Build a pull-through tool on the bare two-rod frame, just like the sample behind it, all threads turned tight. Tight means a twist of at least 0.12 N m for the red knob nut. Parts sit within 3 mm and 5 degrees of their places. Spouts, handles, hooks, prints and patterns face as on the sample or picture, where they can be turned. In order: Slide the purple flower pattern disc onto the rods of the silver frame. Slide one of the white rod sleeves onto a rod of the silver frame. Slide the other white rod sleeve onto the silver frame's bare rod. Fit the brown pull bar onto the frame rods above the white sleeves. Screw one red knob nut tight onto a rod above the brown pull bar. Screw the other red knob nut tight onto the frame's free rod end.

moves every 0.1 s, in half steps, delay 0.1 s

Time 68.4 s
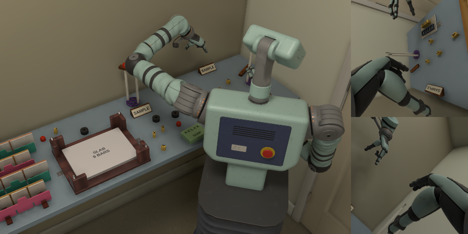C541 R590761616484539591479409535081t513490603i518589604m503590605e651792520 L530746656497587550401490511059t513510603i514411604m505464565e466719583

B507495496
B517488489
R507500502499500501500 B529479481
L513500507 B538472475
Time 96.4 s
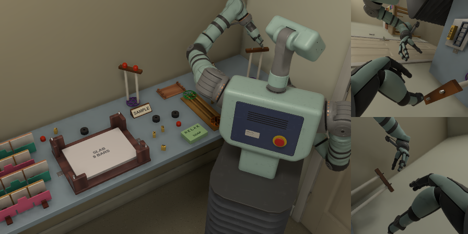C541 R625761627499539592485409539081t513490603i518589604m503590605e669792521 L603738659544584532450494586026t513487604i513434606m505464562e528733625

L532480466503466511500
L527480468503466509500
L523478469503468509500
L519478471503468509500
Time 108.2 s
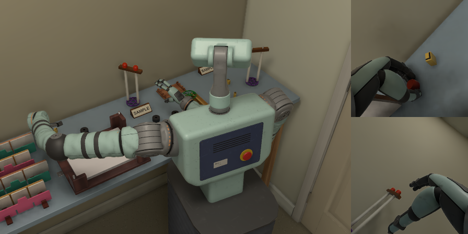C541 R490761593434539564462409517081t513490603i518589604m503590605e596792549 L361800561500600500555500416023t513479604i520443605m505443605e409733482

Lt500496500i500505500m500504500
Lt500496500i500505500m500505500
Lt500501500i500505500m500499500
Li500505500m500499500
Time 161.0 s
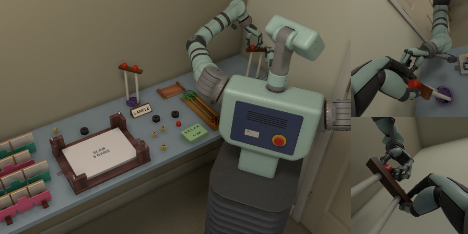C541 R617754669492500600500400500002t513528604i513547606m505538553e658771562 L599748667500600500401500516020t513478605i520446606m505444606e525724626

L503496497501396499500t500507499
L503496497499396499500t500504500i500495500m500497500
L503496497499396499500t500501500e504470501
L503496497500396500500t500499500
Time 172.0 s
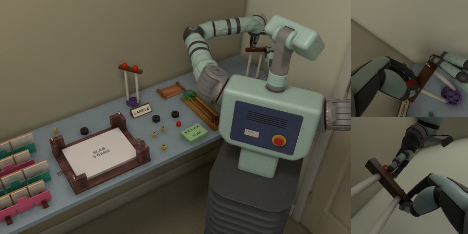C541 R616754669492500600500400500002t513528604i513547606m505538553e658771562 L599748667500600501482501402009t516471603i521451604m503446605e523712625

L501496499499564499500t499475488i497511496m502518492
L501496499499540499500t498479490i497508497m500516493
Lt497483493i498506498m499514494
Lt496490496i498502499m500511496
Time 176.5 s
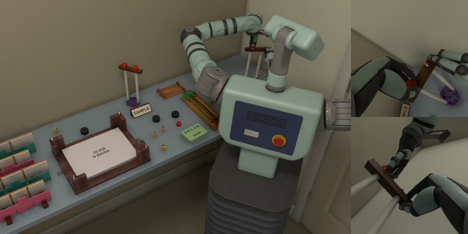C541 R616754669492500600500400500002t513528604i513547606m505538553e658771562 L599748667500600500486500401014t515473603i521450604m502443606e521713625

L501496499501426501500t499508501i500490501m501494500
L501494499501466501500t498508501i500489501m502494499
Li499490501m503498499
Li499497501m502501500
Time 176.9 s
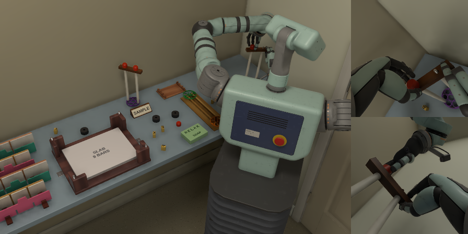C541 R617754669492500600500400500002t513528604i513547606m505538553e658771562 L600748667499600500529500404029t514480604i521440605m503437605e533706626

hold
hold
Lt499500500
L500498497t499496500i500506500m500505500
hold
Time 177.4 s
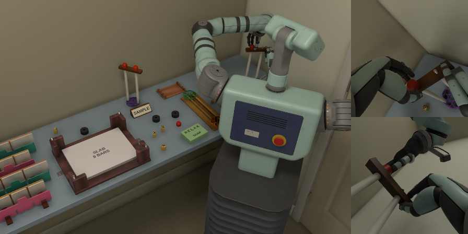C541 R617754669492500600500400500002t513528604i513547606m505538553e658771562 L599748667499600500529500404030t513482604i520438605m505439605e533706626

Li500506500m500506500
Lt500497501i500506500m500506500
Lt500497501
Lt500496500m501501500
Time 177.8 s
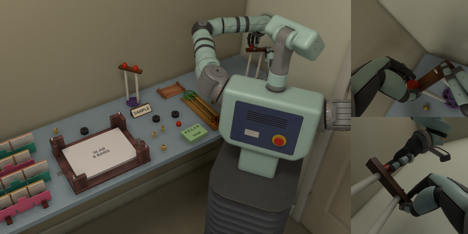C541 R617754669492500600500400500002t513528604i513547606m505538553e658771562 L599748667499600500528500404020t513478604i520445606m505445606e533706626

Lt501491497i499504498m500505497
Lt502478492i498510496m500511495
Lt502478492i498511496m499512495
Lt501482493i499509497m500510495
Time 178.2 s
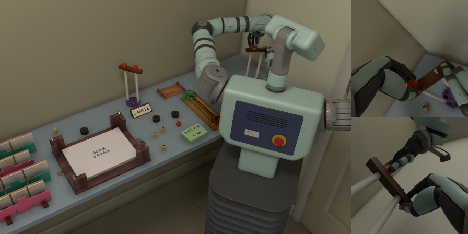C541 R617754669492500600500400500002t513528604i513547606m505538553e658771562 L599748667499600500529500404015t513476604i519448605m505446605e533706626

Lt501481493i499509497m500511495
hold
Lt501482493
L500496497500502500500
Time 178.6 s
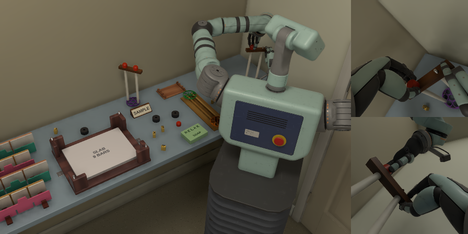C541 R617754669492500600500400500002t513528604i513547606m505538553e658771562 L599748667499600500529500404014t513475604i520449605m506447605e533706626

L500496497500522500500t501483494i499507497m499510496
L500496497500548500500
L499496499501564499500
L499496499501570499500t501480493i498509497m499511495
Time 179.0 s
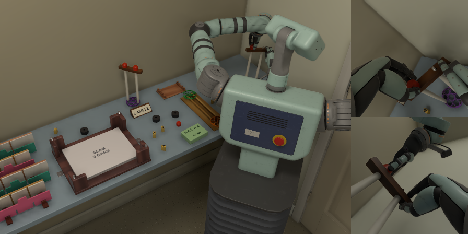C541 R617754669492500600500400500002t513528604i513547606m505538553e658771562 L599748667499600500511500401015t513475604i520449605m506447605e529708626

L500496497500570500500t502476490i498510496m499513494
L500496497500568500500t502473489i498512496m499515493
L500496497500552500500t502474489
Lt502474489i497513496m499516493
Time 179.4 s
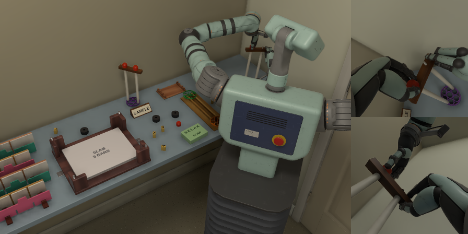C541 R616754669492500600500400500002t513528604i513547606m505538553e658771562 L599748667499600501460500408013t514474604i520450604m505447605e519715625

Lt501478492i497510497m499515494
Rt502529486 Lt500485495i498506498m500511496
Lt500488496i499505498m501508496
L501496499t500494498i500503499m501504498
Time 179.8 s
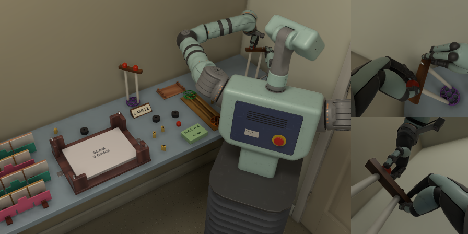C541 R616754669492500600500400500002t513528604i513547606m505538553e658771562 L599748667500600501451500413013t513474604i520450605m504447606e517716624

L501496499500496500500t500499500i500501500m499500500
L501496496500474500500t500500499i500499500m499499500
L501498496500444500500t500501500m499499500
L503498497500426500500i499498500m500498500
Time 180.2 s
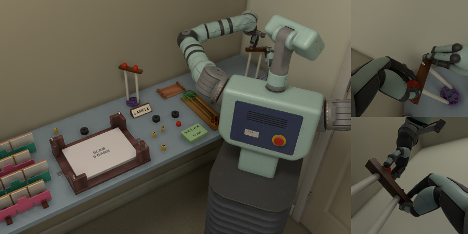C541 R616754669492500600500400500002t513528604i513547606m505538553e658771562 L599748668500600500459500409017t513476604i521449605m503445606e518715624

L503496497500420500500t500503500i499497500m500497500
L501496499500418500500t500506500i500491500m501494499
L501496499501418501500
L500494497501440501500m501497500
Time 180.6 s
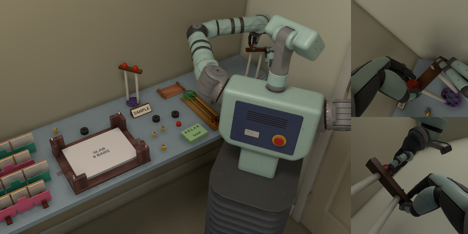C541 R617754669492500600500400500002t513528604i513547606m505538553e658771562 L599748667500600500516500401023t513479604i520445605m503442606e530708626

L500494497501474501500m501499500
L500496497500494500500t500500501
Lm501500500
hold
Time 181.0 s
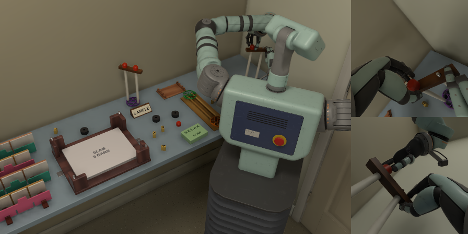C541 R617754669492500600500400500002t513528604i513547606m505538553e658771562 L599748668499600500542501409031t513483604i520439605m505439605e536704626

hold
hold
Lt500495500i500505500m500504500
Lt500494500m500505500
L500498497t500494500i500505500m500505500
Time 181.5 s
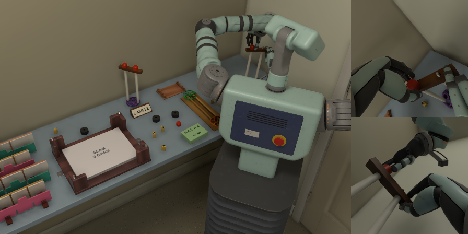C541 R617754669492500600500400500002t513528604i513547606m505538553e658771562 L599748667500600500542500409026t513480605i520441605m505441605e537704626

Lt500495500i500505500m500505500
Lt500498500i500503500m500503500
Lt501488496i499506498m500506498
Lt502474488i498512495m499512494
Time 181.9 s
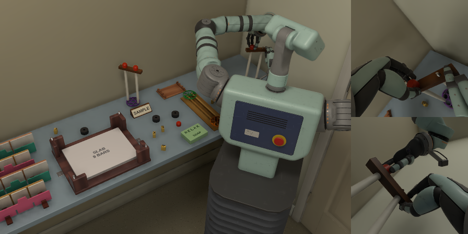C541 R617754669492500600500400500002t513528604i513547606m505538553e658771562 L599748667500600500542500409018t513476605i520446605m505445606e537704626

Lt503468484i497515494m499516492
Lt502475489i498511496m499513494
Lt501478491m500512495
Li499510497
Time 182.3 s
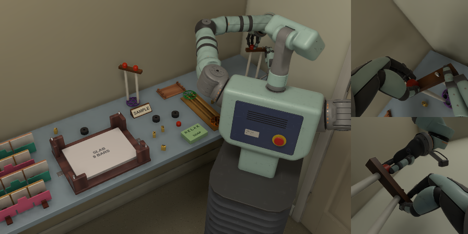C541 R617754669492500600500400500002t513528604i513547606m505538553e658771562 L599748668499600500542500409013t514473604i520448604m505445605e537704626

L500496497500502500500t501480492i499509497m500511495
L500496497500514500500t500481493i499508498m500510496
L501496496500540500500t500483494i498507498
L500496497500562500500t500484494m500509496
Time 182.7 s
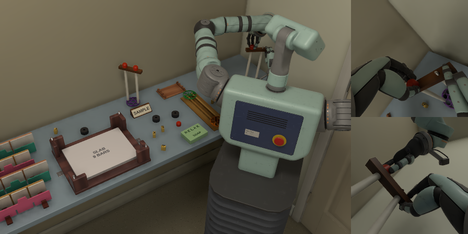C541 R617754669492500600500400500002t513528604i513547606m505538553e658771562 L599748667499600500534500406014t514473604i521448605m505445605e535704626

L499496499500570500500t500483493
L499496499501570499500t500481493i499508497m500510496
L500496497501570499500t501478491i499510496m500512495
L501496499500570500500t501475489i498512496m500514494
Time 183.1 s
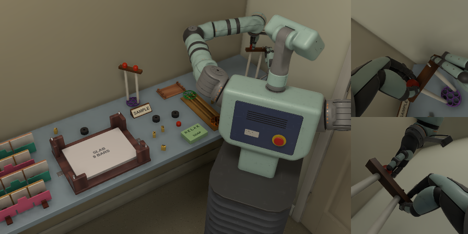C541 R616754669492500600500400500002t513528604i513547606m505538553e658771562 L599748667500600501483501402014t513473604i520448605m505445605e524712626

L501496499499570499500t502473488i498513495m499516493
L501496499499560499500
L500496497501532499500t502474489i498512496
Lt501480492i498508497m500514494
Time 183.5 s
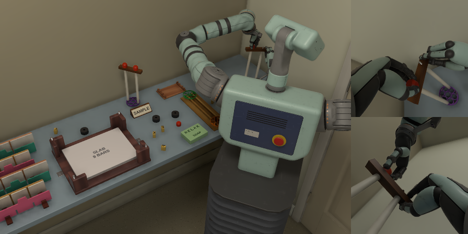C541 R617754669492500600500400500002t513528604i513547606m505538553e658771562 L599748668500600500441500420012t513472604i521450604m504445605e517717624

Lt500486495i498505499m501511496
Lt499488496i498504499m501509497
Lt500492498i499503499m501506498
L501496499500496500500t500498499i500502499m499501499
L501498499499480501500t501500500i501500500m499500500
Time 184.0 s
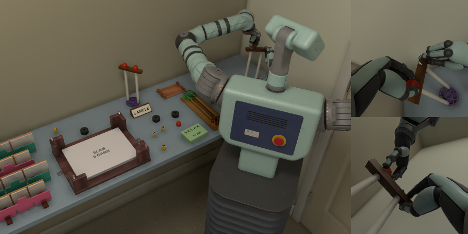C541 R617754669492500600500400500002t513528604i513547606m505538553e658771562 L599748667500600501440501420014t513473604i520448605m505444606e516718624

L501498496499448501500t501500500i500499500m499499500
L501496496500420500500t501501500i500498500m500498500
L503496497501408501500t500502500i500497500m500497500
L503496497501406501500t500508500i500493500m500494500
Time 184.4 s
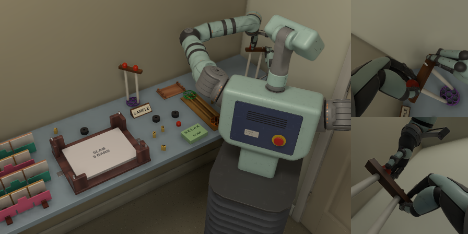C541 R616754669492500600500400500002t513528604i513547606m505538553e658771562 L599748667500600500480500402018t513475604i521447605m504442606e521714625

L501496499500406500500i500493500m501495499
L501496499501422501500t500505500i499495500m501497499
L500494497501458501500i499497500m501501499
L500496497500486500500m501502500
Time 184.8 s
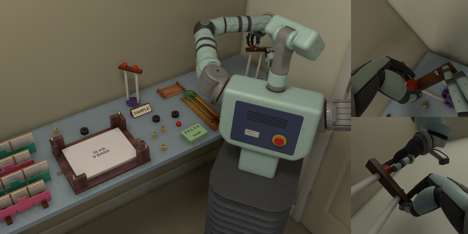C541 R617754669492500600500400500002t513528604i513547606m505538553e658771562 L599748668499600500540500408030t513482604i520440605m505437605e535705626

L500498497500498500500
hold
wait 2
L501496499t500497500i500502500m500503500
L500496500t500496500i500508500m500505500
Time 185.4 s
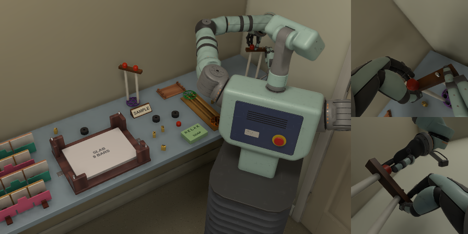C541 R617754669492500600500400500002t513528604i513547606m505538553e658771562 L599748668500600500542500409030t513482604i520439605m505439605e537704626

Lt500496500i500509500
Lt500496500i500504500m500505500
L500498497500502500500t499497500i500503500m500505500
L500498497500508500500t499497500
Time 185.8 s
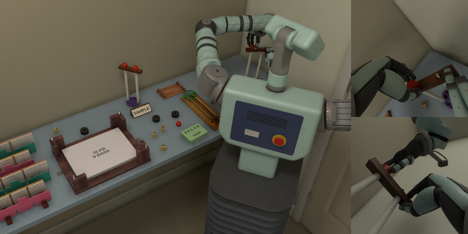C541 R617754669492500600500400500002t513528604i513547606m505538553e658771562 L599748668500600500542500409019t513477604i520446605m505445605e537704626

L500498497500532500500t499500500i500499500m500501500
L500498497500556500500t501485496i499506498m499506497
L499498499500568500500t503471488i498513495m499513493
L499496499500570500500t504464481i497518493m499518491
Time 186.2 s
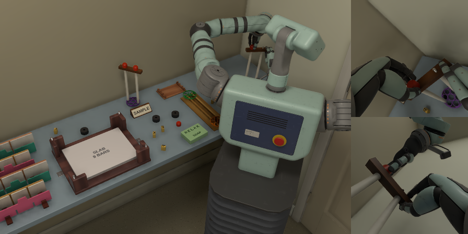C541 R617754669492500600500400500002t513528604i513547606m505538553e658771562 L599748668499600500513500401015t514475604i520448605m505446605e531708626

L500496497501570499500t503467482i497516493
L500496497501570499500t502468483i498517493m500519490
L500496497500570500500t501471486i499516494m500519491
L501496499500566500500t499474488i498514495m501518492
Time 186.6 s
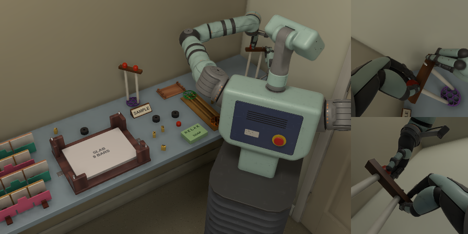C541 R616754669492500600500400500002t513528604i513547606m505538553e658771562 L599748668500600501461501408009t516471603i521452604m502446605e520715625

L501494499499542499500t498480491i497507497m504514494
Lt496486494i497505498m506512495
Lt494493497i499503499m505509496
L501496496500500500500t494498499i499500500m503507497
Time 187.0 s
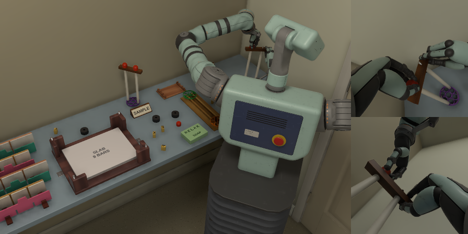C541 R617754669492500600500400500002t513528604i513547606m505538553e658771562 L599748668500600500440500420010t515471603i520452604m503445606e516718624

Lt497498499m501506498
L500496497500498500500t501498500i500499500m499503499
L501496499500490500500t503499500m499501500
L503496497500462500500t503500500i500498500m499500500
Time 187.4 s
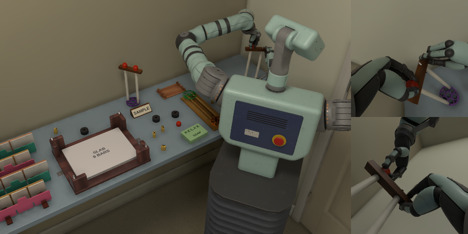C541 R616754669492500600500400500002t513528604i513547606m505538553e658771562 L599748668500600501441500419013t512473604i520452604m504443606e516718624

L501498496500434500500t502501500i500497500m500499500
L500498497500422500500i500496500m500498499
L501496499500420500500t500506500i500492501m500496499
L501496499500420500500t500508500i500488501m501495499
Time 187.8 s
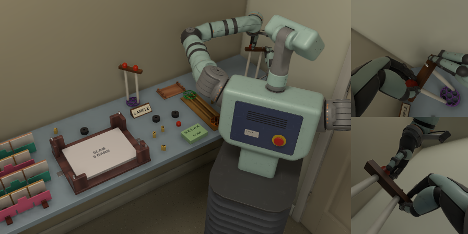C541 R616754669492500600500400500002t513528604i513547606m505538553e658771562 L599748668500600500485500401017t514474604i520449604m504440606e522713625

L501496499500426500500t499507501i500488501m501495499
L501496499501454501500i499490501m502498500
L500496497501484501500i500498500m501502500
Lt499501500i500502500
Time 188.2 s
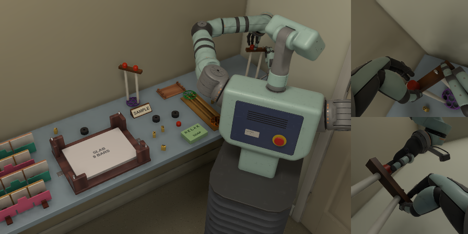C541 R617754669492500600500400500002t513528604i513547606m505538553e658771562 L599748668499600501528501404033t513482604i520436606m505435605e533707626

Lm500503500
L500496497500500500500
hold
Lt500498500i500503500m500503500
L501498496t500496500i500505500m500505500
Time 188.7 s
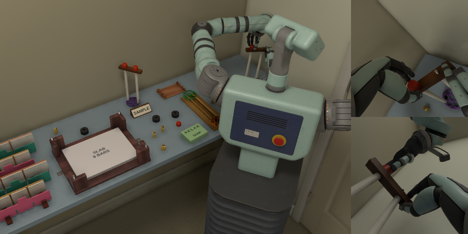C541 R617754669492500600500400500002t513528604i513547606m505538553e658771562 L599748668500600500528501404031t513482604i520439605m505439605e533706626

Lt500496500i500505500m500505500
L501498496t500496500i500505500m500505500
Lt500496500i500505500m500505500
Lt500496500i500504500
